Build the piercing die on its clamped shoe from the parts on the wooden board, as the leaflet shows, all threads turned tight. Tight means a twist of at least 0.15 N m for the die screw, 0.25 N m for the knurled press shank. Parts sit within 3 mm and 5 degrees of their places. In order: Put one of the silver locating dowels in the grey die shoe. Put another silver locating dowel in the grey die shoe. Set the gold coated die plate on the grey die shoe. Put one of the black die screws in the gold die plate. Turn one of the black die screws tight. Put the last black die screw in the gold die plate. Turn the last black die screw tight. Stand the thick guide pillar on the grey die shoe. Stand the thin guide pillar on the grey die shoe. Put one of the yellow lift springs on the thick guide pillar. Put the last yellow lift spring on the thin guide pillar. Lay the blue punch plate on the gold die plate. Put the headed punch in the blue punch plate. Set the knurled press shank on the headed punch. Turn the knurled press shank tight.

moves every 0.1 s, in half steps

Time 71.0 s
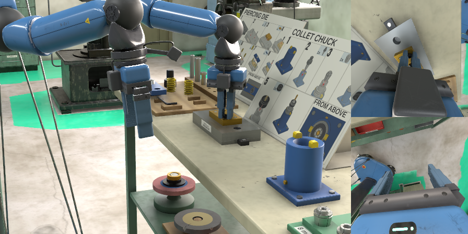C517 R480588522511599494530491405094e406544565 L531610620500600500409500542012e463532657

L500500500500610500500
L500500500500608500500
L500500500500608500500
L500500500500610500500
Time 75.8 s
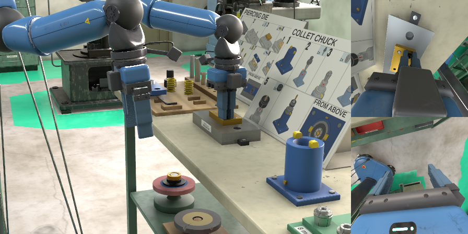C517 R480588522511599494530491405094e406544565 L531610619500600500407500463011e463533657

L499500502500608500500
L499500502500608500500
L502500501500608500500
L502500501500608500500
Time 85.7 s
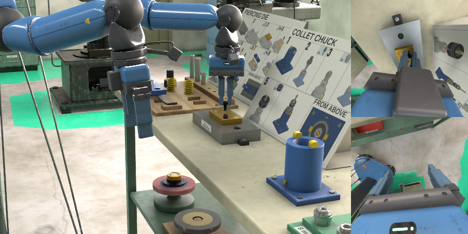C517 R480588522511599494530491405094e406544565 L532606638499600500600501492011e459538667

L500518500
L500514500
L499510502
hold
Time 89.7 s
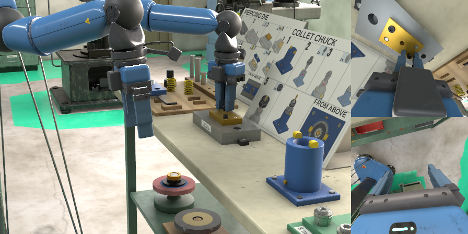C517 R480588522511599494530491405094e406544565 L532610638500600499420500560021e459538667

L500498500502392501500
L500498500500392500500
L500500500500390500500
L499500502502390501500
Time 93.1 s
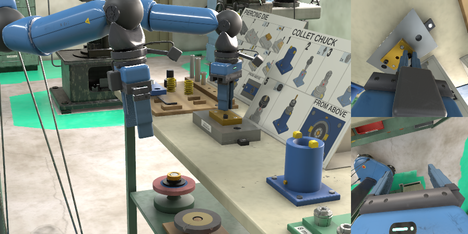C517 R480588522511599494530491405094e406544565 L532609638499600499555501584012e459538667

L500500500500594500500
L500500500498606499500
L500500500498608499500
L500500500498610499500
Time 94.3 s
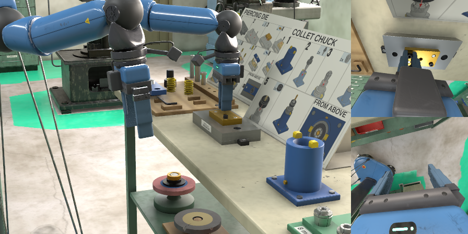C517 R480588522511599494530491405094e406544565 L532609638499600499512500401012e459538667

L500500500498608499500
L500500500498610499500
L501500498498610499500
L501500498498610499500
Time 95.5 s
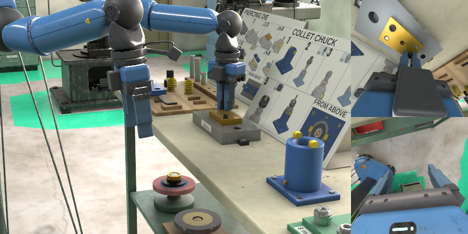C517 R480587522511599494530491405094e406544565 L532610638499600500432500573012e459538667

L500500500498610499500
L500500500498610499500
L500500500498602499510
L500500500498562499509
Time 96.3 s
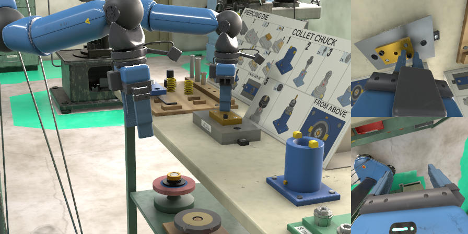C517 R480588522511599494530491405094e406544565 L532610638499600500516501599021e459538667

L500498500500412500500
L500498500500394500500
L498500499502390501500
L497500501502390501500
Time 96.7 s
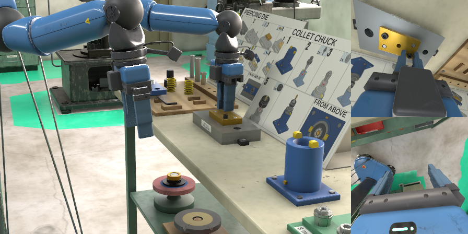C517 R480588522511599494530491405094e406544565 L532610638499600500443500582021e459538667

L500498500500390500500
L500500500500392500500
L500500500502392501500
L500500500502390501500
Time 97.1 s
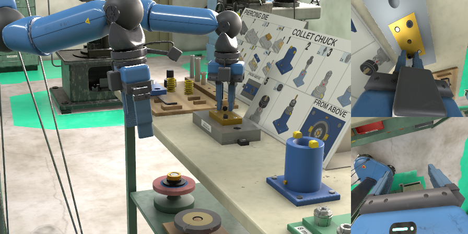C517 R480588522511599494530491405094e406544565 L532610638499600500401499513021e459538667

L500498500500390500500
L499500502500390500500
L499500502500390500500
L500500500502392501500
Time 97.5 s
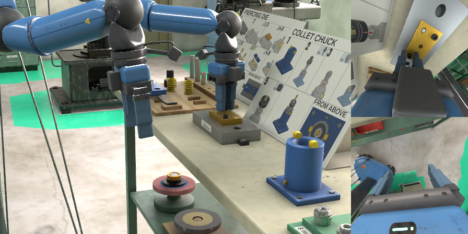C517 R480588522511599494530491405094e406544565 L532610638500600500424500434021e459538667

L500498500502392501500
L500498500500390500500
L498500499500390500500
L500500500500392500500
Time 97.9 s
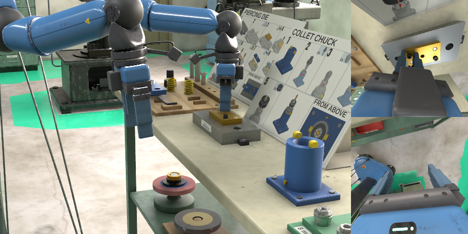C517 R480588522511599494530491405094e406544565 L532610638500600500498500400021e459538667

L500498500500392500500
L499498502500390500500
L499500502500390500500
L500500500500390500500
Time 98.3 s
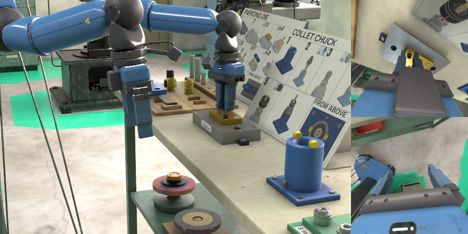C517 R480588522511599494530491405094e406544565 L532610638500600500573500432021e459538667

L500500500500392500500
L500500500500392500500
L498500499500390500500
L498498499500390500500
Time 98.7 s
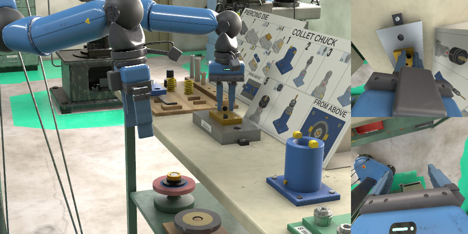C517 R480588522511599494530491405094e406544565 L532610638500600500600500508021e459538667

L500498500500392500500
L500500500499392502500
L500500500501398503500
L500498500502436501500
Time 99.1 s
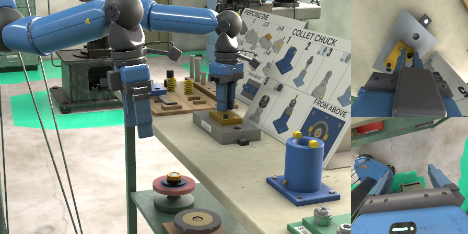C517 R480588522511599494530491405094e406544565 L532610638499600499563501578021e459538667

L500498500
hold
L499500502500500500479
hold
hold
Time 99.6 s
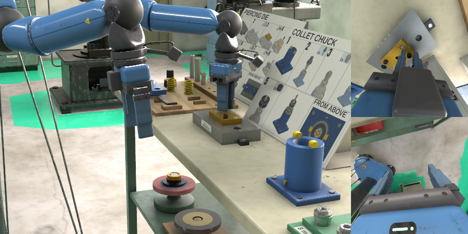C517 R480588522511599494530491405094e406544565 L532610638499600500555501584021e459538667

hold
hold
hold
hold
hold
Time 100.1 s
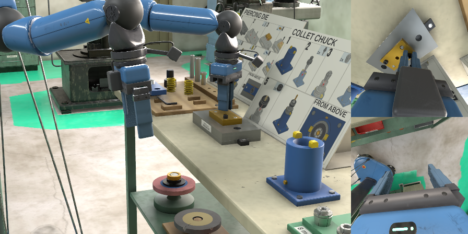C517 R480588522511599494530491405094e406544565 L532610638499600500555501584011e459538667

L500500500500546500500
L500500500498594499500
L500500500498608499500
L500500500498608499500
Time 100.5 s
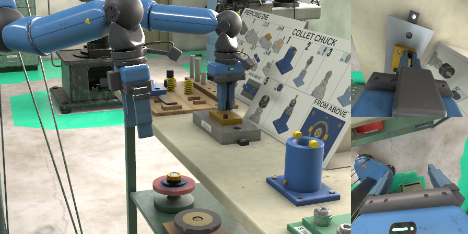C517 R480588522511599494530491405094e406544565 L532610638499600500595501532011e459538667

L500500500498610499500
L500500500498610499500
L500500500500608500500
L500500500500608500500
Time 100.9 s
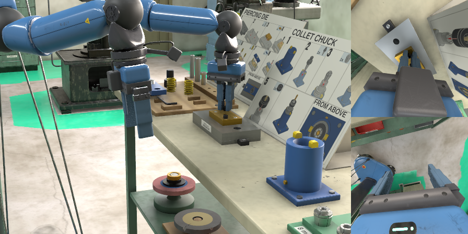C517 R480588522511599494530491405094e406544565 L532610638499600500588501452011e459538667

L500500500498610499500
L500500500498610499500
L500500500498610499500
L500500500498610499500
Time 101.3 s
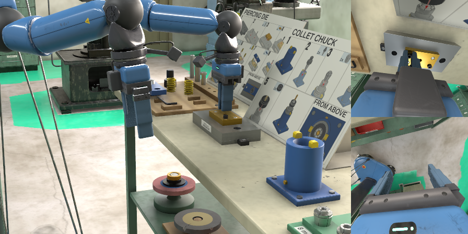C517 R480588522511599494530491405094e406544565 L532610638499600500522500402011e459538667

L500500500498608499500
L500500500498608499500
L501500498498610499500
L501500498498610499500
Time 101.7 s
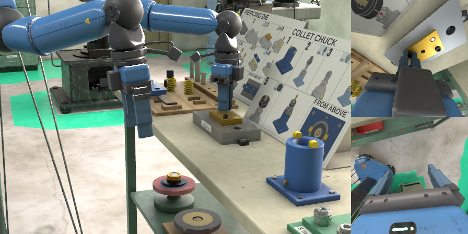C517 R480588522511599494530491405094e406544565 L532610638499600500443499418011e459538667

L501500498498610499500
L501500498498608499500
L500500500500608500500
L500500500500610500500
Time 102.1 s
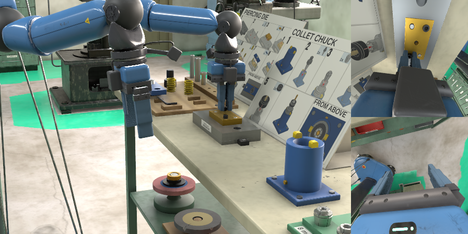C517 R480588522511599494530491405094e406544565 L532610638499600500401499487011e459538667

L501500498498610499500
L501500498498610499500
L501500498498610499500
L500500500498610499500
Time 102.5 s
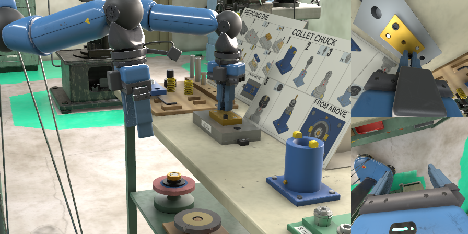C517 R480587522511599494530491405094e406544565 L532610638499600500425500566011e459538667

L500500500498608499500
L500500500498608499500
L500500500498610499500
L500500500498602499510
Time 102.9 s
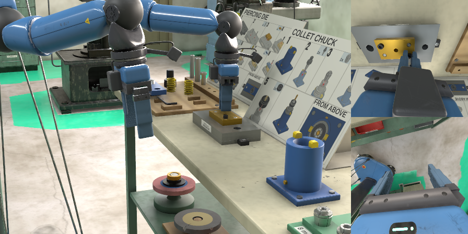C517 R480588522511599494530491405094e406544565 L532610638499600500497500600011e459538667

L500500500498562499509
L500500500498522499500
hold
hold
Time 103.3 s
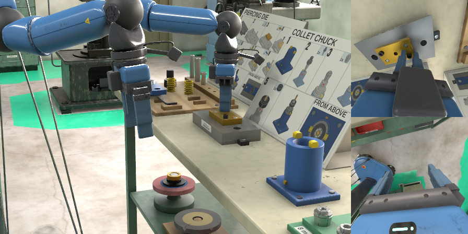C517 R480588522511599494530491405094e406544565 L532610638500600499516501599020e459538667

hold
L500500500500492500500
L500500500502452501500
L500498500502412501500
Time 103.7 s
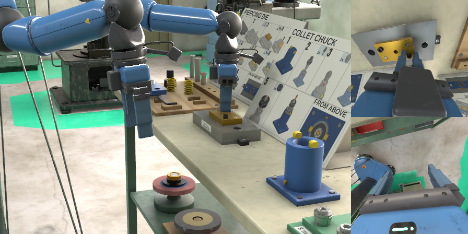C517 R480588522511599494530491405094e406544565 L532610638499600500491500600020e459538667

L498498499500394500500
L498500499500390500500
L500500500500390500500
L500498500500392500500
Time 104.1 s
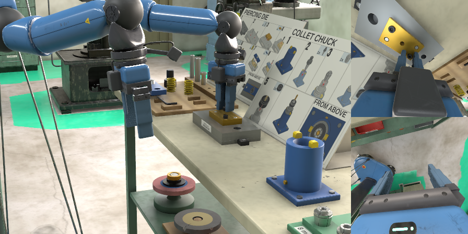C517 R480588522511599494530491405094e406544565 L532610638500600499427500568020e459538667

L499498502502392501500
L499500502502390501500
L500500500500390500500
L500500500500392500500
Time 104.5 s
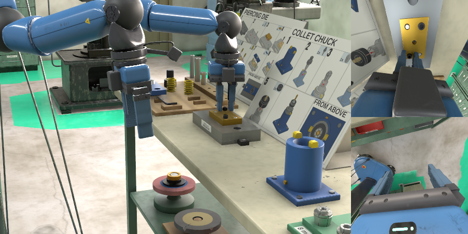C517 R480588522511599494530491405094e406544565 L532610638500600500402500481020e459538667

L500498500500390500500
L500498500500390500500
L498498499499390502500
L500500500499390502500
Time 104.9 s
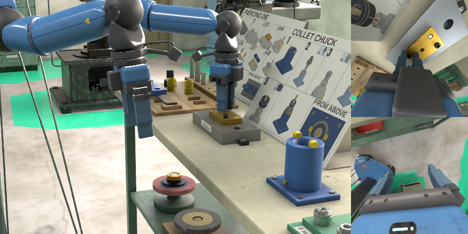C517 R480588522511599494530491405094e406544565 L532610638500600499448499414020e459538667

L500500500502392501500
L499498502502392501500
L500498500500390500500
L500500500500390500500
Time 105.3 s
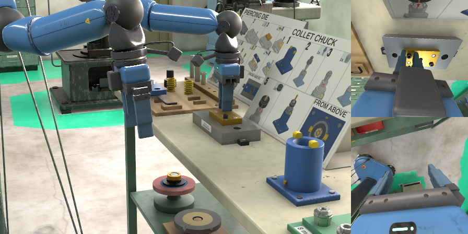C517 R480588522511599494530491405094e406544565 L532610638500600500529500404020e459538667

L500500500500392500500
L500498500500392500500
L497498501500390500500
L497500501502390501500
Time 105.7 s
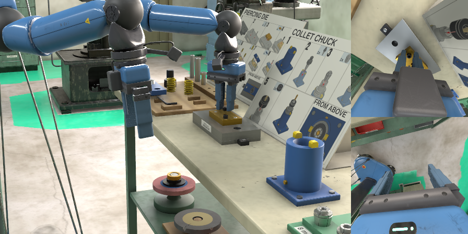C517 R480588522511599494530491405094e406544565 L532610638500600500591500457020e459538667

L500500500502392501500
L501498498500392500500
L500500500500390500500
L499500502500390500500
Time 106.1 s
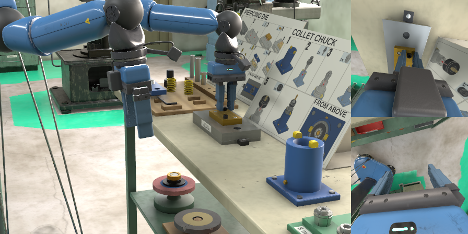C517 R480588522511599494530491405094e406544565 L532610638499600500592501538020e459538667

L500498500500390500500
L500498500500398500500
L500500500500438500500
L499500502500478500500
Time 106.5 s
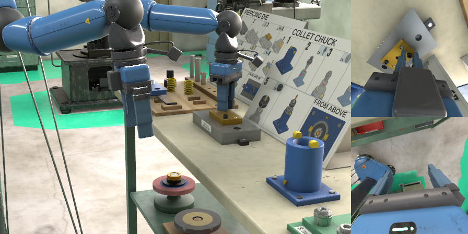C517 R480588522511599494530491405094e406544565 L532610638500600499555501584020e459538667

hold
L500500500500500500479
hold
hold
hold
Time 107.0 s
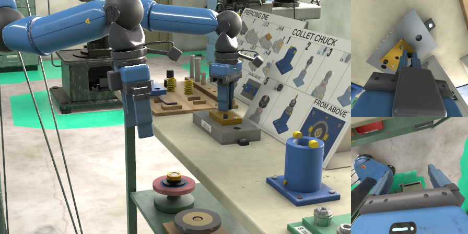C517 R480588522511599494530491405094e406544565 L532610638499600499554501584012e459538667

hold
hold
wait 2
L500498500500548500500
L500498500500594500500
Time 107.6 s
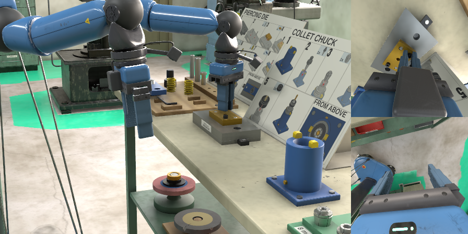C517 R480588522511599494530491405094e406544565 L532610638499600499566501575012e459538667

L500498500500608500500
L500498500498608499500
L500498500498610499500
L500498500498610499500
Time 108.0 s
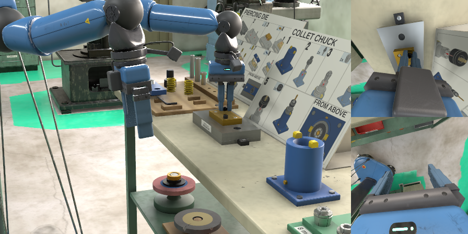C517 R480588522511599494530491405094e406544565 L532610638499600500600501491012e459538667

L502498501498608499500
L502498501498608499500
L502498501499610497500
L502498501499610497500
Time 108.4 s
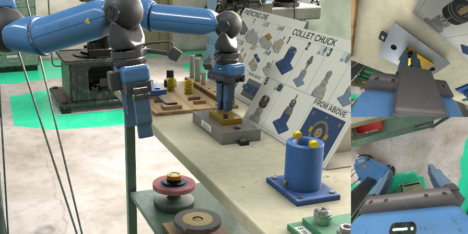C517 R480588522511599494530491405094e406544565 L532610638499600500560500420012e459538667

L502498501498610499500
L502498501498610499500
L503498499498608499500
L503498499498608499500
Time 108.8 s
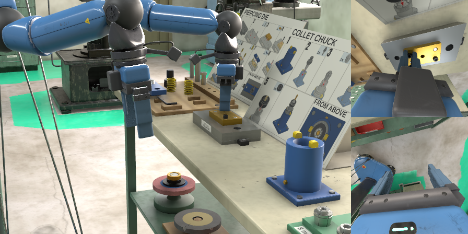C517 R480588522511599494530491405094e406544565 L532610638499600500481499402012e459538667

L503498499499610497500
L503498499499610497500
L503498499498610499500
L501498498498608499500
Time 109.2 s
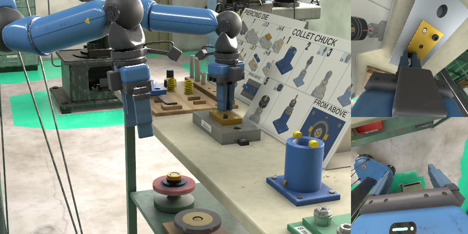C517 R480588522511599494530491405094e406544565 L532610638499600500414499449012e459538667

L501498498498608499500
L501498498498610499500
L501498498498610499500
L501498498498608499500
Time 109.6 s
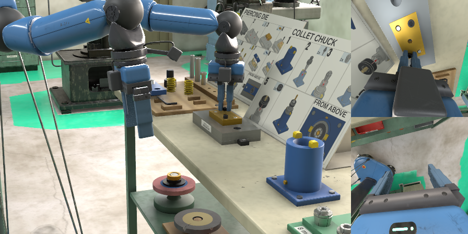C517 R480588522511599494530491405094e406544565 L532610638499600500404499529012e459538667

L501498498498608499500
L501498498498610499500
L501498498498610499500
L499500497498610499500
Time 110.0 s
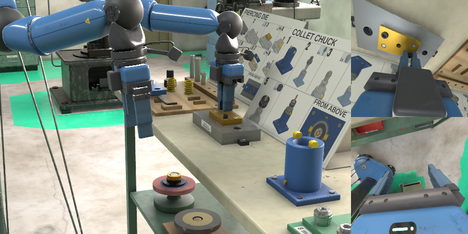C517 R480588522511599494530491405094e406544565 L532610638499600500458499591012e459538666

L498500499498610499500
L498500499498600499510
L498498499498562499509
L498498499497522501500
